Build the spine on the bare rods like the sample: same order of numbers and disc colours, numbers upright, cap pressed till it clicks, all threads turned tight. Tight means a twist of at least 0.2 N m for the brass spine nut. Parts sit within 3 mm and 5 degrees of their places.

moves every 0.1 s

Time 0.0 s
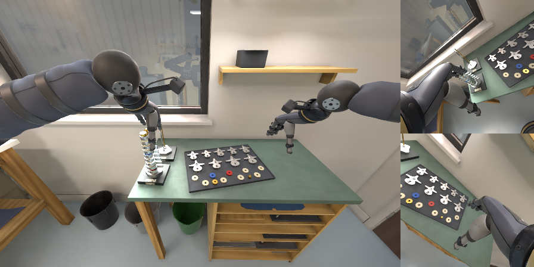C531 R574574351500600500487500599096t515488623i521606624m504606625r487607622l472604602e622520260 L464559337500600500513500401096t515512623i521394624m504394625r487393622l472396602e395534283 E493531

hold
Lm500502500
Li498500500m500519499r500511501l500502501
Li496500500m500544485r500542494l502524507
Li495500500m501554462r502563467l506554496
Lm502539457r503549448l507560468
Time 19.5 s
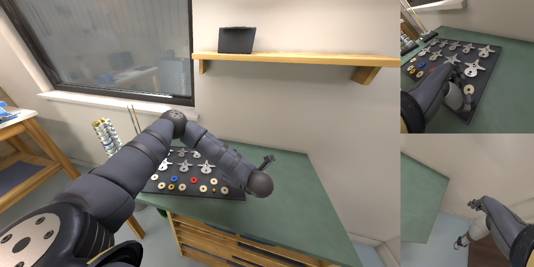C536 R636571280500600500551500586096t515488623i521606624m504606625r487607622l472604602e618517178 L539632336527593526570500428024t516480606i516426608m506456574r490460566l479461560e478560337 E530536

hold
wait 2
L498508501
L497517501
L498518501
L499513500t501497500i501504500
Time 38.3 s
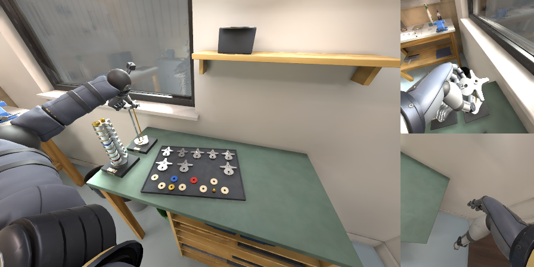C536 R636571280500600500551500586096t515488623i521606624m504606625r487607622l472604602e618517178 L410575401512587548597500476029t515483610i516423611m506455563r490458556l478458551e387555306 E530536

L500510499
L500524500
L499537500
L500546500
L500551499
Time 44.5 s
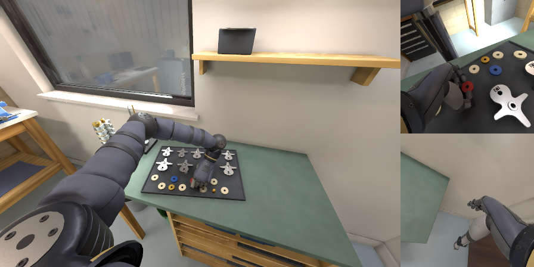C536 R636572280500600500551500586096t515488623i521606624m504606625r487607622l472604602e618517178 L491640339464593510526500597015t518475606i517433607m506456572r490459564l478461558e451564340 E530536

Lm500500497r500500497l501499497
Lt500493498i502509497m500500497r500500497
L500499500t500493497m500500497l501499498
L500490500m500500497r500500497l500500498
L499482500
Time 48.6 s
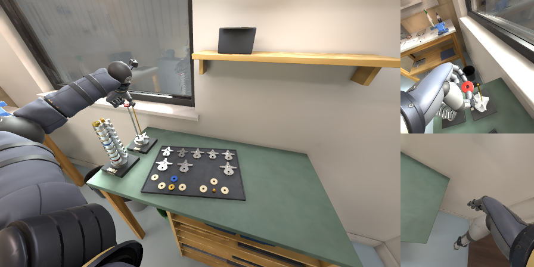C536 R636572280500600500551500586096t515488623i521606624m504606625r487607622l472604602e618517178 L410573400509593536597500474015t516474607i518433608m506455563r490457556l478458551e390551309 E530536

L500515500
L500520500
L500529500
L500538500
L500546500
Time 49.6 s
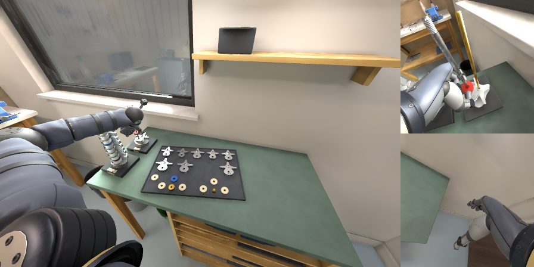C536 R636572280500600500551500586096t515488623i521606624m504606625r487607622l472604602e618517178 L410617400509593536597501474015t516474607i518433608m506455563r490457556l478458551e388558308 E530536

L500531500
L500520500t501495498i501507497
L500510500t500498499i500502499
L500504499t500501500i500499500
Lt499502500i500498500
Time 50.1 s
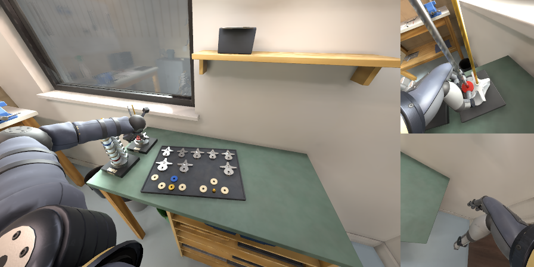C536 R636572280500600500551500586096t515488623i521606624m504606625r487607622l472604602e618517178 L410625400509593536597500474016t517475607i518433608m506455563r490457556l478458551e389558310 E530536

L500501500t499504501i500496500
Lt499506500i499493500m500501502r500501501l500501501
Li499494500m500501506r500500503l500500503
Lt500503499m500502507r500502506l500501504
L500498500m500501507r500501503l501503504
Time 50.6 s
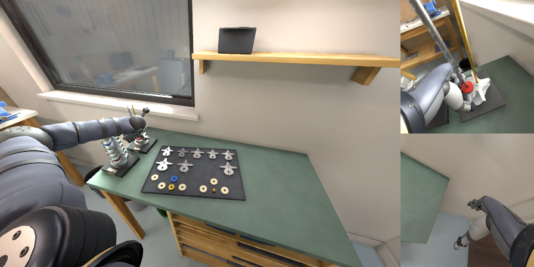C536 R636572280500600500551500586096t515488623i521606624m504606625r487607622l472604602e618517178 L410625400509593536597500474025t516481607i517425608m506457569r490458561l478459555e390558310 E530536

L500493499m500500505r500503504l501502504
L501489498m500499504r500502503l501501504
L505489493501499500500r500501503
L512492486501497501500r500500502
L519494477501495502500
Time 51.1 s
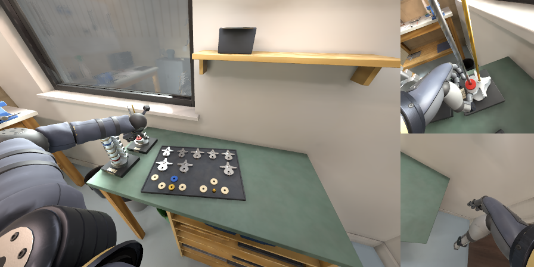C536 R636571280500600500551500586096t515488623i521606624m504606625r487607622l472604602e618517178 L413620395507593537597502477026t516482606i517425608m506456574r490460565l479461559e388558308 E530536

L526495471501494503500t499505504i498494503r500499501
L532497467502494502500t499507506i498492506
L536501466503494500500
L537505466504494497500t500503503
L537508466503495496500
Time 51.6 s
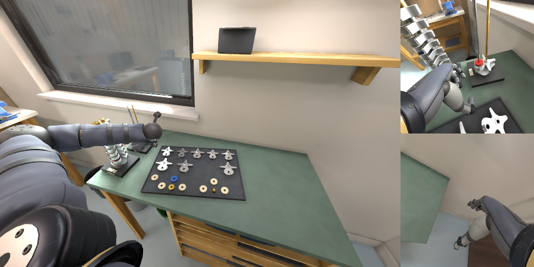C536 R636572280500600500551500586096t515488623i521606624m504606625r487607622l472604602e618517178 L431620378503590543599502488037t515489613i515417614m506456574r490460566l479461559e391558311 E530536

L536511465502496497500t500501501
L535513465502497498500
L534515467e522496521
L530516470e523497521
L522513478e521499517
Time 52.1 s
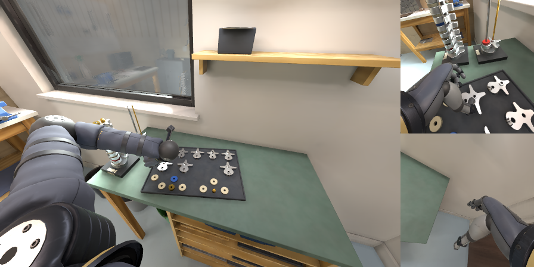C536 R636572280500600500551500586096t515488623i521606624m504606625r487607622l472604602e618517178 L449628360504589546600500491038t515489613i515417614m506456574r490460566l479461559e401557321 E530536

L514509486
L507504493
hold
hold
L500500500
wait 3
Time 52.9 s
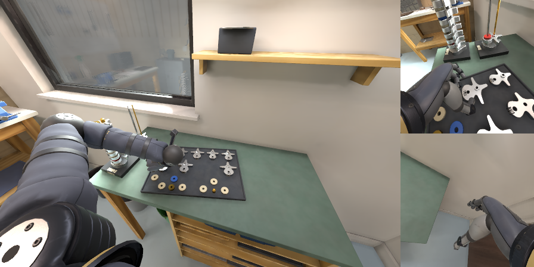C536 R636572280500600500551500586096t515488623i521606624m504606625r487607622l472604602e618517178 L452629358504589545600500491038t515489613i515417614m506456574r490460566l479461559e405557324 E530536

L500510499500499500500
L501520498
L501521498
L501517500t500497496i500503496
L500511500t500496500i501504500
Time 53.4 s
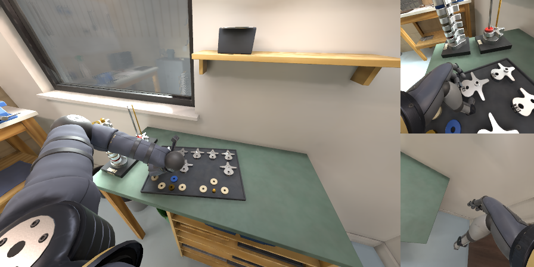C536 R636572280500600500551500586096t515488623i521606624m504606625r487607622l472604602e618517178 L452637357503589545600500492037t515489613i515417614m506456574r490460566l479461559e408559326 E530536

L500505501t500498497i501503496
L500503501t502491495i501504496
L500503501
Lt500503501i500499499
Lt498500502i500503500
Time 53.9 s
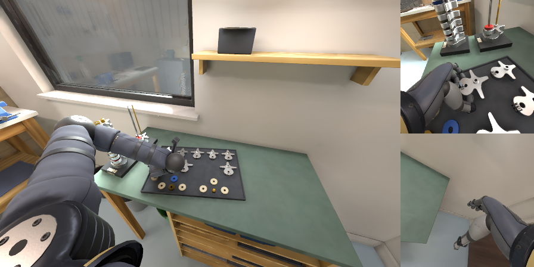C536 R636572280500600500551500586096t515488623i521606624m504606625r487607622l472604602e618517179 L452639358503589545600500492030t517484609i516422609m506456573r490460566l479461559e408560327 E530536

Lt499493501i501509499m500500497r500500497l500500498
Lt501487498i502512497l501500497
Lt501488498m500500497r500500497
Lt501487494i502511495m500500497r500500497l501499497
Lm500500497
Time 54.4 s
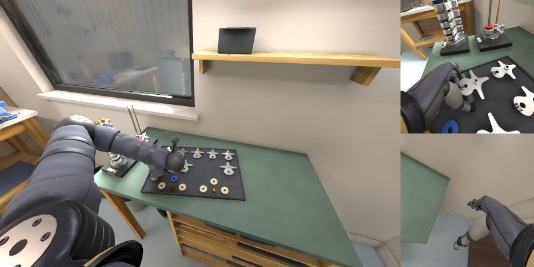C536 R636572280500600500551500586096t515488623i521606624m504606625r487607622l472604602e618517178 L452639358503589545600500492028t516483609i516424608m506456569r491460562l479461556e408560327 E530536

Lm500500497r499500497l500500498
Lm500500497r499500497l500500498
hold
L500498500m500500497r500499498l500499498
L500489500
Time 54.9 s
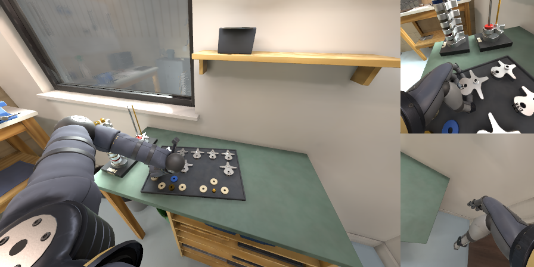C536 R636572280500600500551500586096t515488623i521606624m504606625r487607622l472604602e618517178 L452639357503589545600500492028t516483608i516424608m506456565r490460558l479460553e408560327 E530536

L500480500
L500479501m500499499r500499499l500499499
L499481503
L496481509
L493478518r500498499
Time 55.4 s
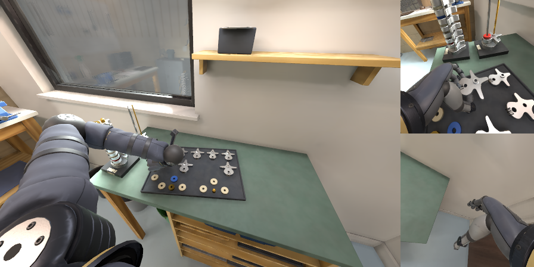C536 R636572280500600500551500586096t515488623i521606624m504606625r487607622l472604602e618517178 L451629359503589545600500492028t516483608i516424608m506455563r490458556l478458551e404557324 E530536

L488471528501500500500
L485463534501501500500
L483457536502501500500
L482454536502501500500
L481451533503502499500e490492489
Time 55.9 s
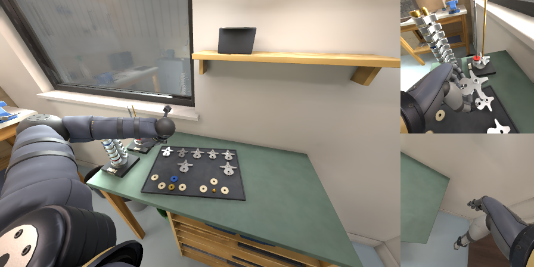C536 R636572280500600500551500586096t515488623i521606624m504606625r487607622l472604602e618517178 L443609377504588546600500491028t516483608i516424608m506455563r490457556l478458551e397554318 E530536

L481449530504502499500
L480448526506502499500
L479448524507502499500
L478449521507503499500
L478453517507504499500
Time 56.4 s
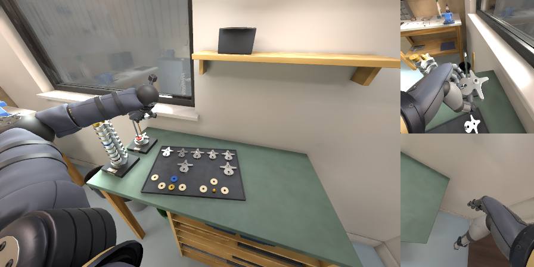C536 R636572280500600500551500586096t515488623i521606624m504606625r487607622l472604602e618517178 L433584391508584553599498487028t516483608i516424608m506455563r490457556l478458551e392552312 E530536

L476463514505504500500
L473474512501505501500
L467485512497506502500
L463494512494505503500
L469500510495504502500
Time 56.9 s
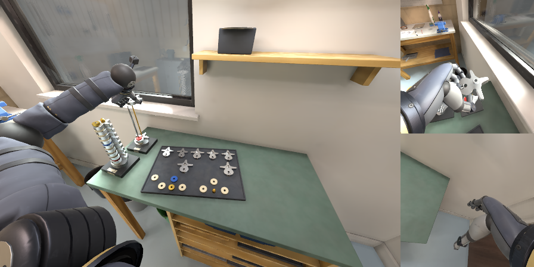C536 R636572280500600500551500586096t515488623i521606624m504606625r487607622l472604602e618517178 L416568399512585552597500477028t516483608i516424608m506455563r490457556l478458551e388554308 E530536

L479502506498503501500
L489502502t501489498
L496500501
L500499500501500500500
hold
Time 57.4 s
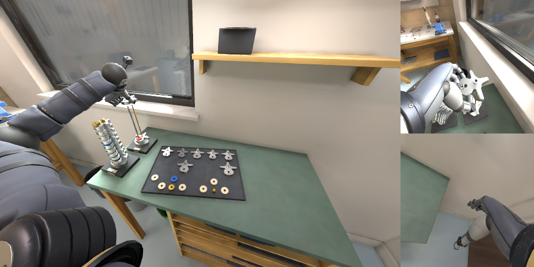C536 R636572280500600500551500586096t515488623i521606624m504606625r487607622l472604602e618517178 L410569401513586550597500474029t516483608i516424607m506455563r490457556l478458551e387556306 E530536

hold
hold
hold
L501504500497499502500
L501509500494499503500
L501510500495499502500
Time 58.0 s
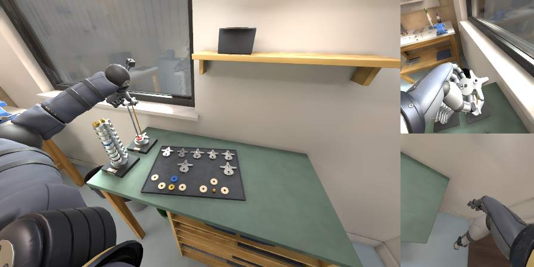C536 R636572280500600500551500586096t515488623i521606624m504606625r487607622l472604602e618517178 L410571401511588547597501475029t516483608i516424607m506455563r490457556l478458551e388555307 E530536

L501508500
L500508500
L500508499
hold
L500501500
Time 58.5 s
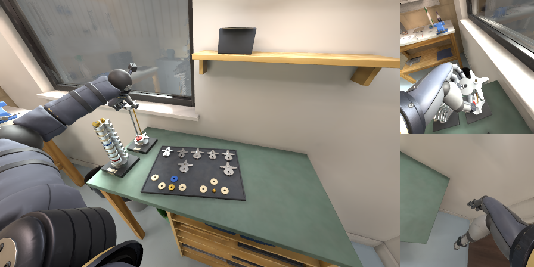C536 R636572280500600500551500586096t515488623i521606624m504606625r487607622l472604602e618517178 L410576401510589545597501475029t516483608i516424607m506455563r490457556l478458551e388555307 E530536

hold
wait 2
L500509500
L500521500
L500533500
L500540499
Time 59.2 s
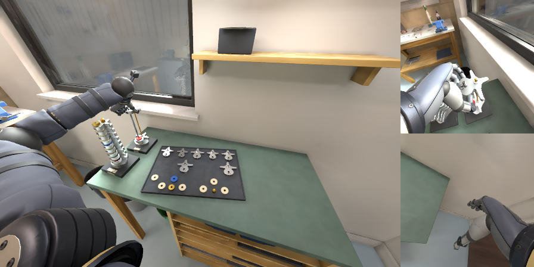C536 R636572280500600500551500586096t515488623i521606624m504606625r487607622l472604602e618517178 L410584401510589545597502475029t516483608i516424607m506455563r490457556l478458551e387557306 E530536

L500545499
L500546499
L500547500
L500546500
L500541499
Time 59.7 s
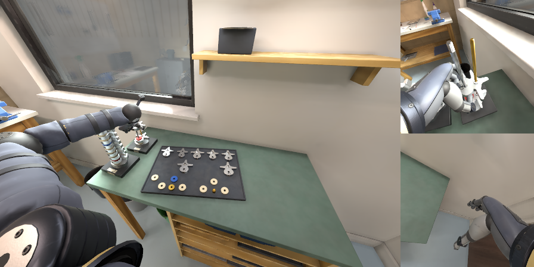C536 R636572280500600500551500586096t515488623i521606624m504606625r487607622l472604602e618517178 L410610401510589545597502475029t516483608i516424607m506455563r490457556l478458551e386559305 E530536

L500535499
L500526499
L500516500t501491499i501509497
L500508500t500497500i500503499
L500503500t500501500i500499500
